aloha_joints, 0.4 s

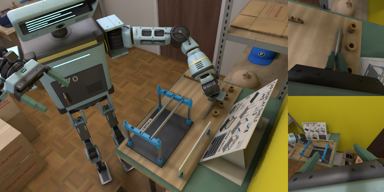R joints 105 38 -43 118 -99 87 31, 447 -100 509, 61 56 -57, 70 -71 5, 110. L joints 101 64 -122 72 70 -79 -48, 405 655 34, -24 52 -82, 91 42 0, 11. Torso joints 495. Base. Camera 1010 -37 937, -66 27 -70, 47 88 -10
[1.761, 1.121, -2.128, 1.262, 1.219, -1.372, -0.839, 0.10, 1.830, 0.666, -0.751, 2.052, -1.734, 1.520, 0.542, 1.00, 0.495, 0.000, 0.000, 0.000]

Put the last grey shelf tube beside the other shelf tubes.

[1.950, 1.156, -2.122, 1.432, 1.225, -1.579, -0.807, 0.00, 1.831, 0.665, -0.750, 2.051, -1.733, 1.520, 0.542, 1.00, 0.495, 0.000, 0.000, 0.000]
